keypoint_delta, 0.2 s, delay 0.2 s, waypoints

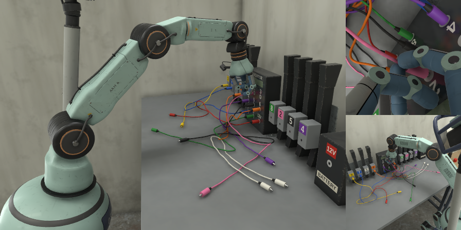R 274 307 1060, 19 98 4, 97 -19 17, 14, tips 0 29 102, 8 -2 135, -8 -3 134. Base. Camera 447, -2 33 94, 100 6 0

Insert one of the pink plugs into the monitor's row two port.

R479508499565489506566466506t500499501i485499491m516500490 B500500500
